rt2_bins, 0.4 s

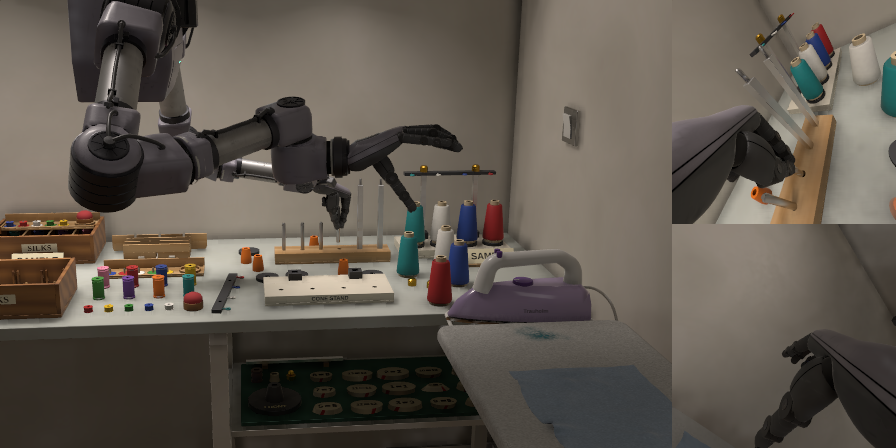R 507 -353 419, 80 -19 -57, 58 4 81, 96, tips 15 -12 123, 26 105 124, 5 106 125, -16 106 122, -40 102 103. L 454 516 105, 6 5 -100, -73 -68 -8, 0, tips 15 -38 124, 20 -48 125, 5 -55 125, -11 -40 59, -27 -38 54. Base. Camera 213 -1674 704, 10 96 -26, 99 -10 1

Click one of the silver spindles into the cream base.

0 128 128 128 128 128 128 0 128 128 128 128 128 128 128 128 128 128 128 128 128 128 128 107 60 137 127 129 73 255 128 128 128 128 128 128 128 128 128 128 127 127 128 127 127 128 128 128
